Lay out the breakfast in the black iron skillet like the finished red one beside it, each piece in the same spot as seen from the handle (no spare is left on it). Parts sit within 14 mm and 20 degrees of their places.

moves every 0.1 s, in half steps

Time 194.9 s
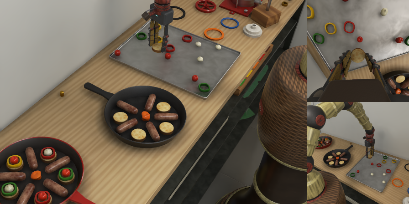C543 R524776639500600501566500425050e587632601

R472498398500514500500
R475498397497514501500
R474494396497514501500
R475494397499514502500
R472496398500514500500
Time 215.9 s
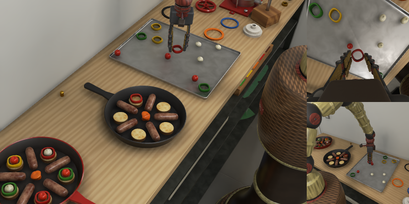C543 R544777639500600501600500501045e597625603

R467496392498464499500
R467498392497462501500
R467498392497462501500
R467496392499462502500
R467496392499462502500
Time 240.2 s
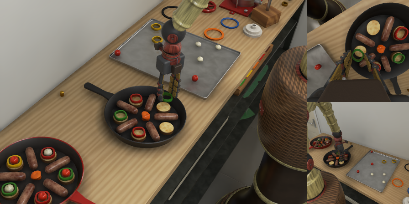C543 R533780569500600500418500443045e587621563

R487508490499468502500
R492510493499474502500
R496508495500478500500
R498504499500484500500
R502502501500490500500
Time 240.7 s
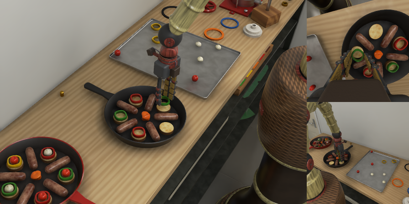C543 R530783567500600500434500425045e584624562

hold
hold
R502498501
hold
R502498501500498500500
R502496501
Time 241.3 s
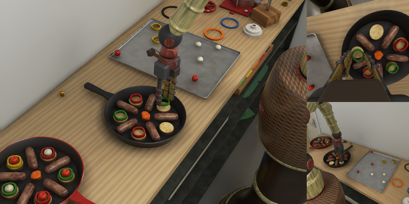C543 R530784567500600500435500424045e584625562

R503500502
R504504500
R504514500
R503522499
R502522501
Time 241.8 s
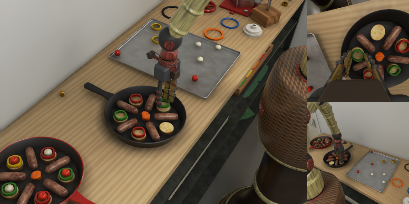C543 R530787567501600500436500424045e582627562

R502514501
R503508502499500502510
R504500500499500502508
hold
R503498502
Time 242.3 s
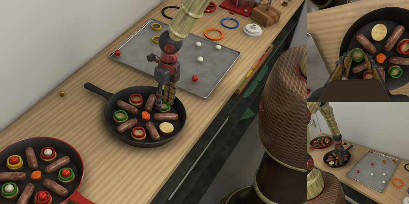C543 R530789567500600500436500424045e582629562

hold
hold
hold
R502496501
R502492501
R502482501
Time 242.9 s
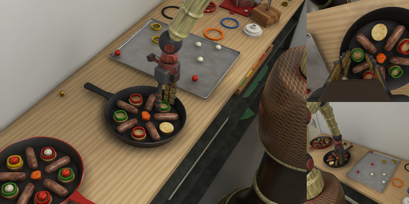C543 R530790567500600500436500424053e582628562

R502468508500502500509
R502454520500506500500
R498450546500512500500
R497460575500518500500
R497474598501522498500
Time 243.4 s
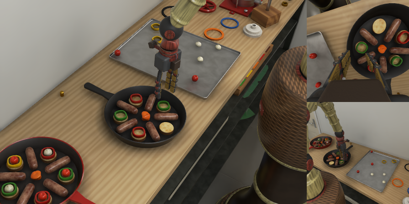C543 R530780574500600500431500428055e586622567

R493484610500524500500
R495490611500526500500
R497494610500526500500
R496496609503524499500
R496498609503524499500
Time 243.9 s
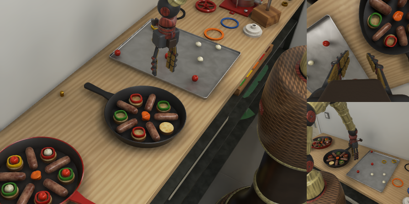C543 R529777606500600499415499447062e588624584

R497498607503524499500
R494496608502526501500
R495496606502526501500
R497498607502524501500
R497498607503524499500
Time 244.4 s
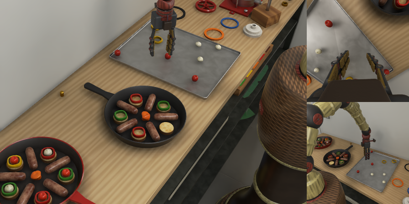C543 R527778636500600499405500468062e588631600

R495496606503524499500
R495498606502524501500
R495500606502524501500
R496504600502524501500
R496506593502522501500
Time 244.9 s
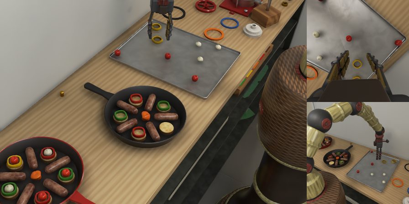C543 R526778663500600499401500488062e589641615

R498512578503520499500
R498516562503516499500
R498518538503510502500
R500516519503508502500
R501510505502504501500
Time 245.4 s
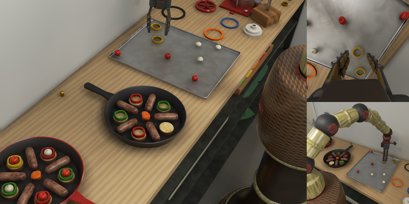C543 R525784680500600500400500504062e589652623

hold
hold
hold
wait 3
R503496495
R502496492
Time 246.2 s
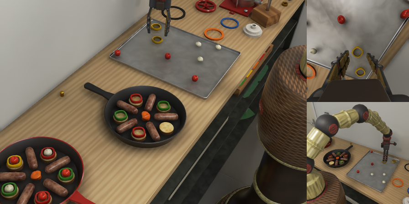C543 R525784681500600500400500504062e588652623

hold
R502494497
hold
hold
R503500499
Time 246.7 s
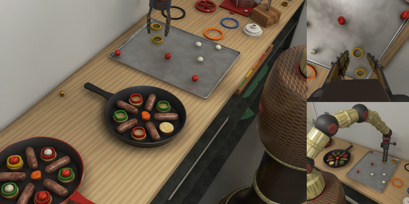C543 R525784680500600500400500504062e588652623

R504506498500498500500
R504518498
R504526498500498500500
R504530498
R502526497
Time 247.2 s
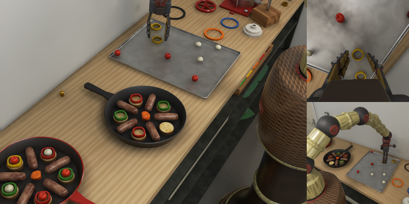C543 R526791680500600500400500503062e587657624

R502518497
R502510497502500501480
R503502499
R504498498
hold
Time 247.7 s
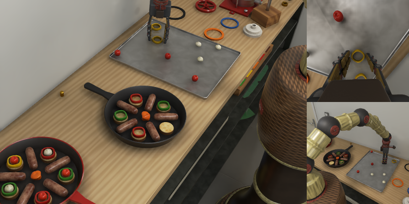C543 R526794680500600500400500503052e587659624

R501496498
hold
hold
hold
hold
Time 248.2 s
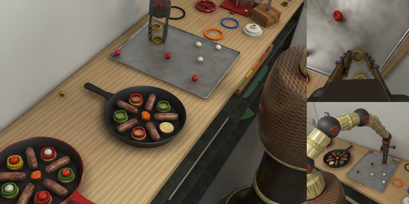C543 R525794680500600500400500503045e587659624

R502486497
R502472497
R502450492
R504436481498502499500
R504436451500506500500
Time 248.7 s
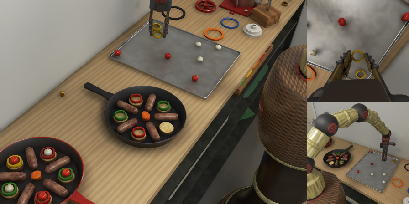C543 R526784677500600500400500504045e588652622

R508448416500510500500
R510466394501512498500
R508476388498512499500
R508488384498512499500
R509494387498512499500
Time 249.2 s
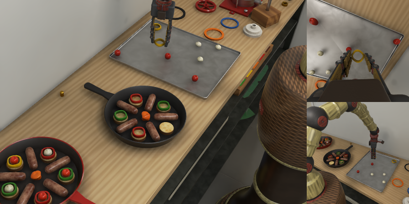C543 R527777649500600501401500515045e589635607

R509496387498512499500
R509496387498512499500
R510496385498512499500
R510496385498512499500
R509496387498514499500
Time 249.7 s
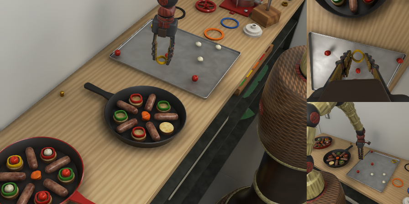C543 R528777622500600501403500525045e588627592

R509496387500514500500
R509498387499512502500
R509496387497510501500
R509496387498512499500
R506496387498512499500
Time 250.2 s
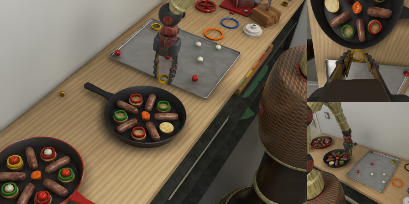C543 R530777588500600501407500538045e588622575

R509498387498512499500
R509498387497512501500
R508500388499512502500
R507500390500512500500
R507504397498512499500
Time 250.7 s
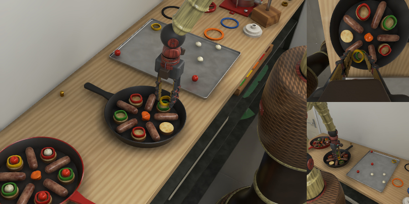C543 R531778560500600501412499547045e587620557

R507508406497510501500
R507514425497508501500
R505516445497506501500
R505516468498506499500
R502514485
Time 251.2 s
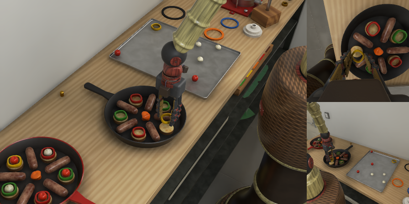C543 R532782541501600501416500554045e586623547

R502508497
R502500501499500502500
hold
hold
hold
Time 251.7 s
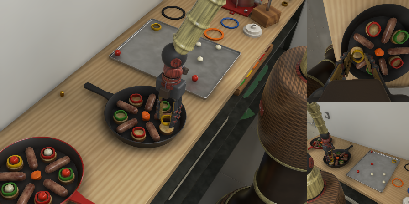C543 R532783541500600500416500554045e585623546

R502498501
R501498503
R501500505
hold
hold
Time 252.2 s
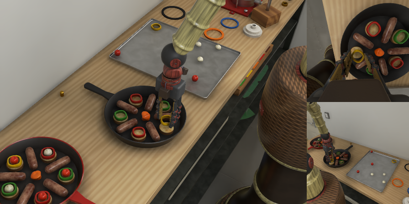C543 R532784541500600500416500554045e585624546

hold
R503502499
R504508498
R504516498
R504522498
R504520500
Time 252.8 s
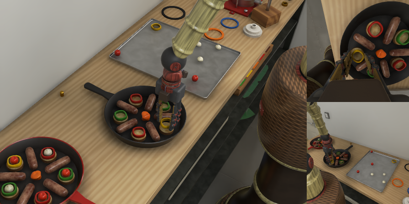C543 R532788540500600500416500554045e583627546

R502512501500500500510
R501502503500500500508
hold
hold
hold
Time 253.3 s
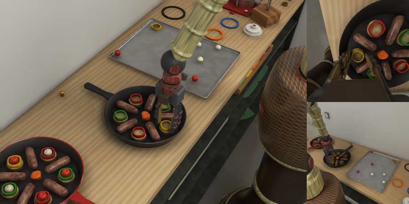C543 R532790541500600500416500554055e582628546

hold
R502496501
R502486501
R502474504499500502487
R508460514
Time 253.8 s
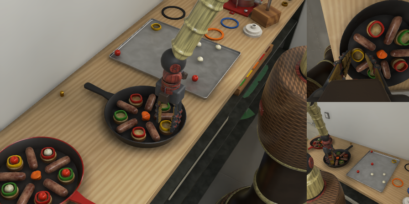C543 R532787541500600500416500554050e583626546

R517450531
R527454560
R537466587
R543480600
R544488603
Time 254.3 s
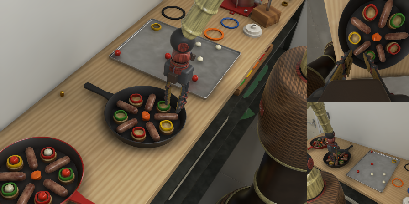C543 R540778558499600500416500554040e591617556

R545494604
R547496605501500498500
R545498604
R545500604
R545500604
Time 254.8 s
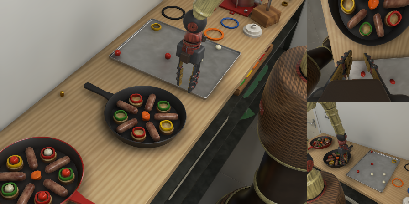C543 R552778585500600499416500554040e597615573

R545502604
R543506596
R539510586
R531516570
R523520551
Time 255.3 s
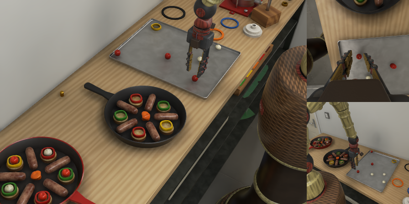C543 R562780609500600499416500554040e602616588

R515520530
R509516512
R505508503
hold
hold
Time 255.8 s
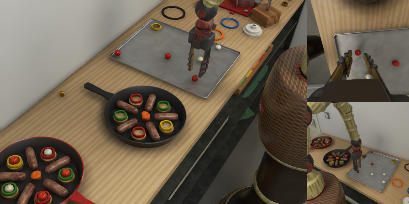C543 R564784614500600500416500554040e601619592

hold
hold
hold
R500496496
hold
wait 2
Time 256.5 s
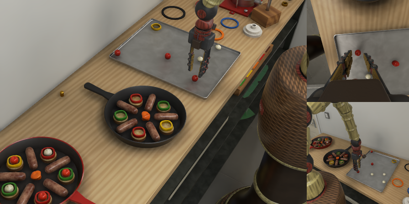C543 R564784614500600500416500554040e601619592

R502506497
R501516498
R501526498
R500532500
R504528498
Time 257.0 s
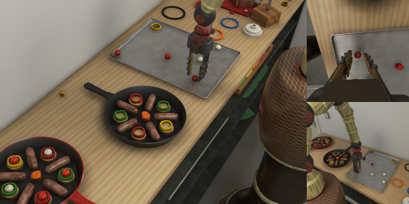C543 R564791614501600500416501554040e598624593

R504516498499500502480
hold
R504500498
hold
R501498498
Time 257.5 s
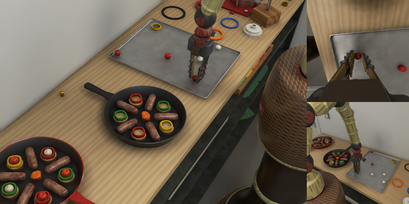C543 R564792614500600499416500554025e597626594

hold
hold
hold
hold
R501486498
R502472497
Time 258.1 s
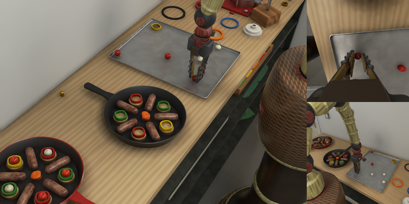C543 R564792614500600499416500554024e597625594

R500452493
R497438482
R483438455501500498500
R469450423
R461468402
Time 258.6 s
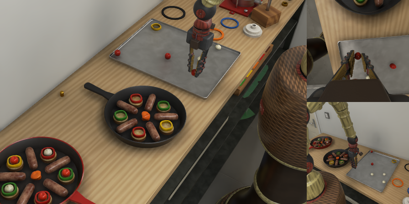C543 R560778605500600501416500554024e601615584

R460480395
R460490395
R460494395
R458496394
R457498396
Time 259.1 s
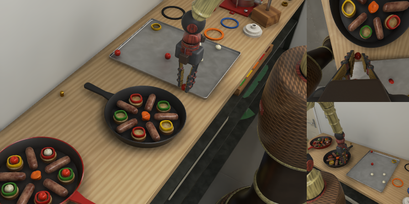C543 R548776577501600501416500554024e596614567

R457500396
R459502397
R462504403
R464504411
R470508429
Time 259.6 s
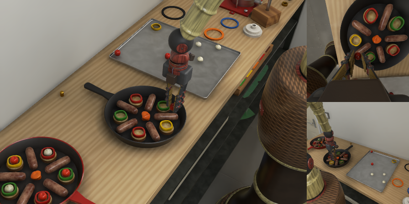C543 R538777552501600501416500554024e590617551

R479510446499500502500
R487512467
R492510482
R499506495
hold
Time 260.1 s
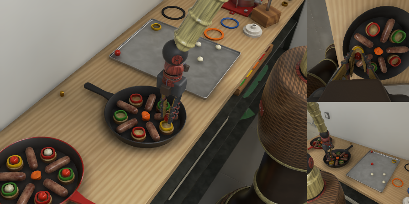C543 R533780541500600500416500554024e587621546

hold
hold
hold
hold
R502498504
hold
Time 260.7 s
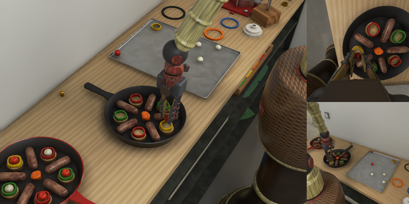C543 R533780541500600500416500554024e587621546

R502496504
hold
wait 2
R502504504
R502512504
R501524503
